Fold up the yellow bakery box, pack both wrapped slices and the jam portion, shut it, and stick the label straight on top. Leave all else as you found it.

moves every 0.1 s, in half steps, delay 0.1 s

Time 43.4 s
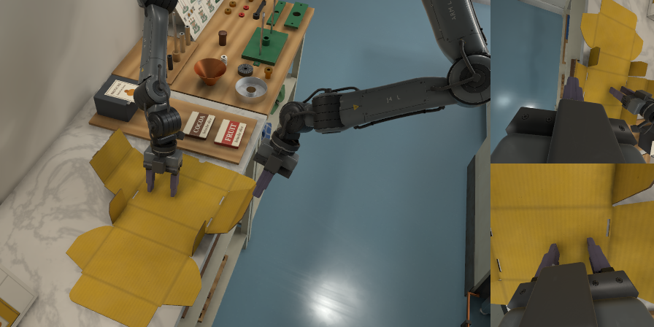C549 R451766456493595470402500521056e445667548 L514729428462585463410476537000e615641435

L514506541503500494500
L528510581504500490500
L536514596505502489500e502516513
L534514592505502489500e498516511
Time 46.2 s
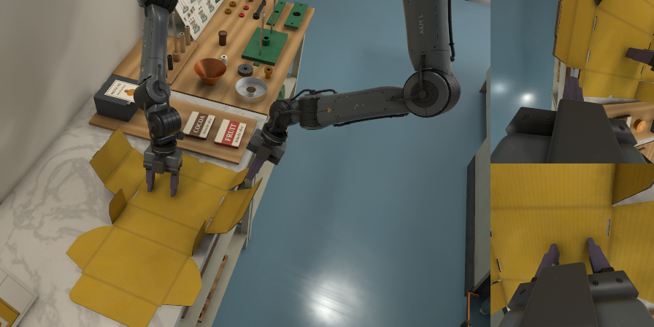C549 R451766456493595470402500521056e445667548 L510753462460588474412470536000e601656443

L451490523512500528500e492508506
L450500524509500525500e483514512
L448518523505500515500
L453532521
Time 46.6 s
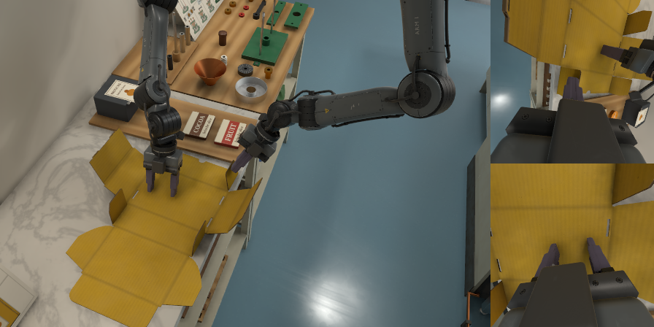C549 R451766456493595470402500521056e445667548 L497752467443580481420450533000e597659445

L460542520
L469546515
L479542511
L490534507e474512514
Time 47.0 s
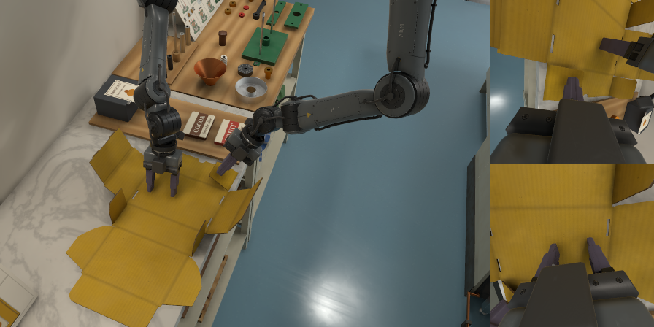C549 R451766456493595470402500521056e445667548 L489762471443580481420450533000e588665451

L497522503
L503506500500500497500
L517476494495500487500
L535446489491500475500
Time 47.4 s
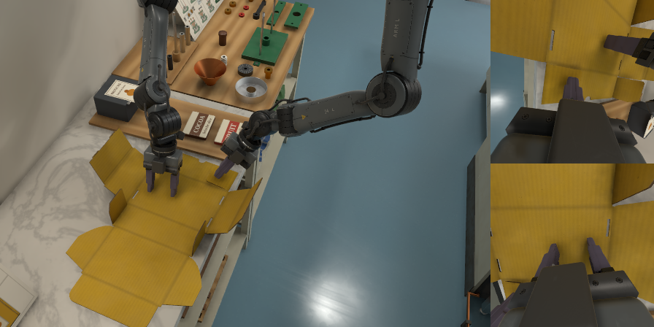C549 R451766456493595470402500521056e445668548 L489763471444581480419452533000e586665452

L550442481488500469500e524474468
L559456475488500466500e523480478
L563476474488500466500e521490492
L557492477488500472500
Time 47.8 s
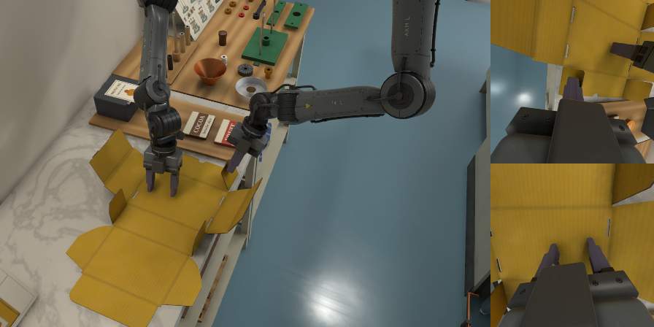C549 R451766456493595470402500521056e445667548 L500752466464589473410475536000e591661446

L536498487492500482500
hold
hold
hold
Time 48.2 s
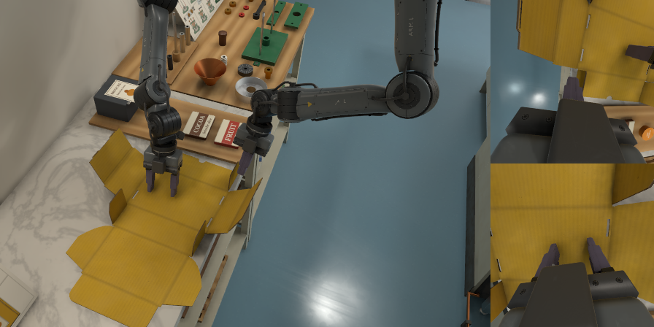C549 R451766456493595470402500521056e445667548 L506752464473591469408486537000e593661447

hold
hold
L511506541497500494500
L518514580494500489500
L516522589493500488500
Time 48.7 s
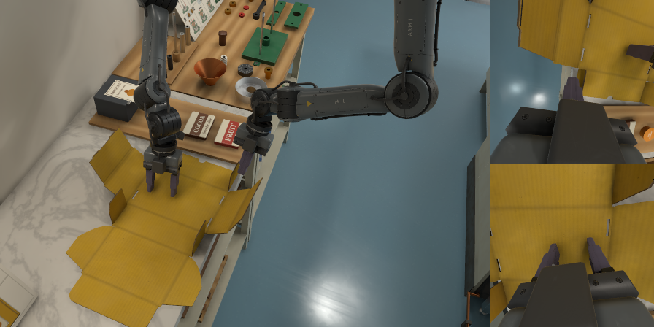C549 R451766456493595470402500521056e445667548 L507752467475591468408488537000e592662448

L508526568493500488500
L497528541495500490500
L489530515497500492500
L487516488
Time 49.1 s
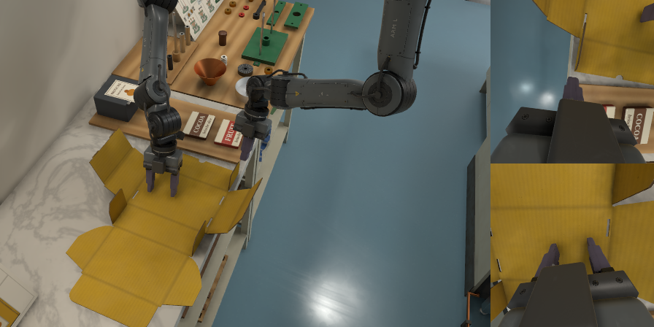C549 R451766456493595469402500521056e445667548 L507758482483591463407498538000e584667456

L489500479
L493482472
L492468471
L487464464
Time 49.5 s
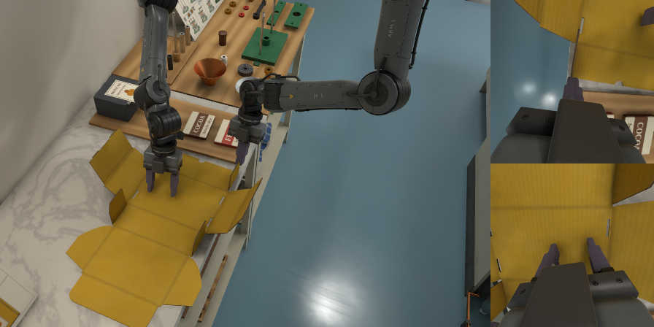C549 R451766456493595470402500521056e445667548 L504758478485592463407500538000e583668457

L484468455e508494488
L483474448
L478480441
L478490438
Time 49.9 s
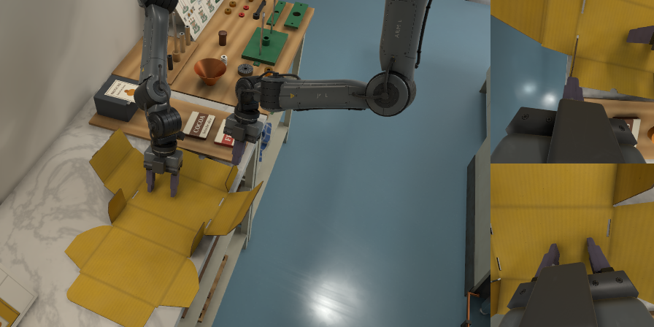C549 R451766456493595469402500521056e446667548 L501750471485592463407500538000e586668456

L480498437
L481504441
L484506450
L490508461
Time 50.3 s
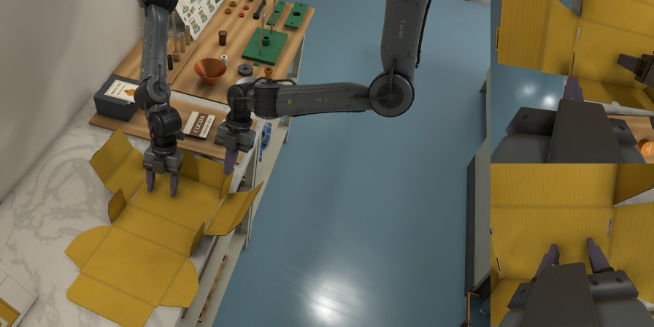C549 R451766456493595469402500521056e446667548 L496748459485591462407500538000e586667456

L496510475
L513510515
L530510556
L538514579
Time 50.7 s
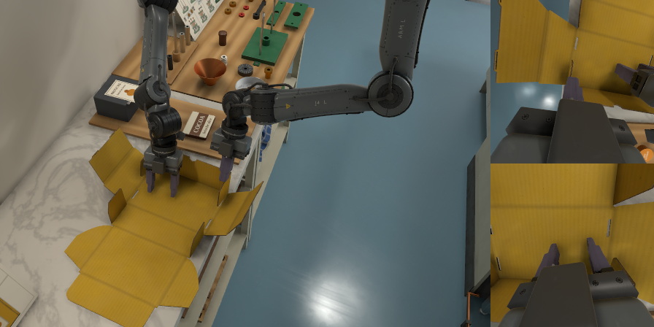C549 R451766456493595469402500521056e446668548 L494747455485591463407500538000e585668456

L538514579
L529494560500500500500
L518468536
L512474517
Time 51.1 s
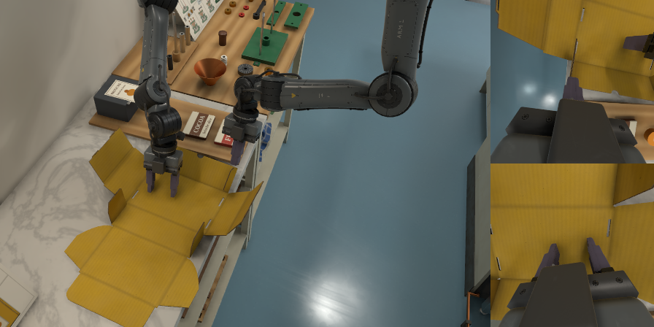C549 R451766456493595469402500521056e445668548 L501748471485591462407500538000e587668456

L506492505
hold
hold
hold
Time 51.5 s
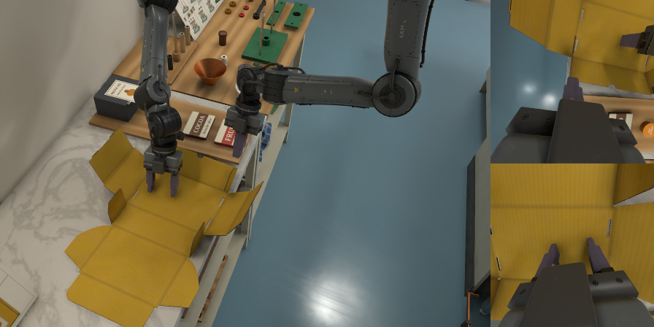C549 R451766456493595469402500521056e446667548 L502744473485591462407500538000e589668456

hold
L503502503
L502502504
hold
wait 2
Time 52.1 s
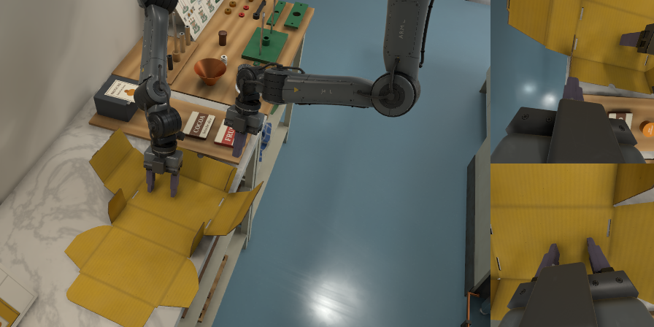C549 R451766456493595469402500521056e446667548 L502744473485591462407500538000e589668456

L492482468504502498500
L479464431508504497500
L475470413507504496500e511518538
L469484413e485512519
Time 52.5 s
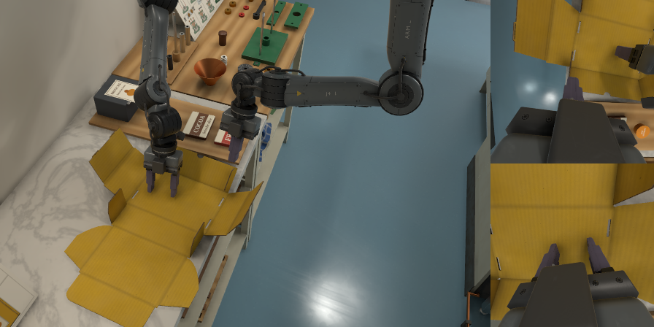C549 R451766456493595469402500521056e446667548 L499739463485593466408500539000e592670461

L464492409e470504502
L465498412e463498493
L463498411e457492484
L462500409e453488478
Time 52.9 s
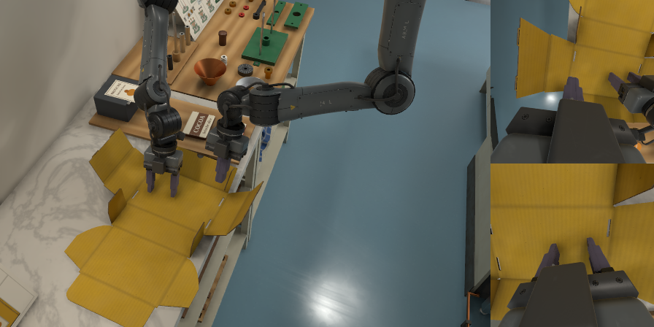C549 R451766456493595469402500521056e446667548 L491738443486593467408500540000e587671463

L463502411e450484472
L465506412e448480471
L465514412e444474469
L465524415501500501500e438470469
